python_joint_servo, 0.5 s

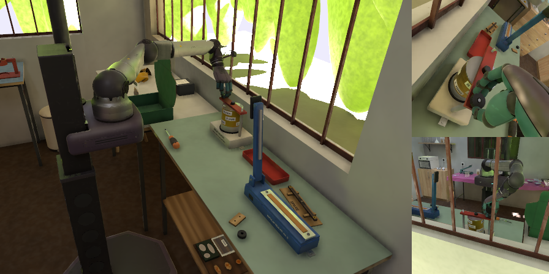R joints -53 84 -81 47 44 92 99, 637 207 199, 1 1 -100, -3 -100 -1, 21, tips 11 29 124, 24 64 125, 7 66 125, -10 43 56, -22 42 51. Torso joints 775. Base. Camera -115 -1079 803, 40 77 -50, 90 -44 3
arm.servo_j([-0.917, 1.474, -1.418, 0.814, 0.764, 1.606, 1.720])
arm.gripper.move(0.021)
arm.move_thumb(0.011, 0.029, 0.124)
arm.move_index(0.024, 0.064, 0.125)
arm.move_middle(0.007, 0.066, 0.125)
arm.move_ring(-0.010, 0.043, 0.056)
arm.move_little(-0.022, 0.042, 0.051)
torso.move(0.775)
base.move(0.000, 0.000, 0.000)

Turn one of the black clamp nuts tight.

arm.servo_j([-0.842, 1.482, -1.404, 0.685, 0.772, 1.751, 1.894])
arm.gripper.move(0.006)
arm.move_thumb(0.022, 0.045, 0.120)
arm.move_index(0.022, 0.058, 0.123)
arm.move_middle(0.006, 0.059, 0.122)
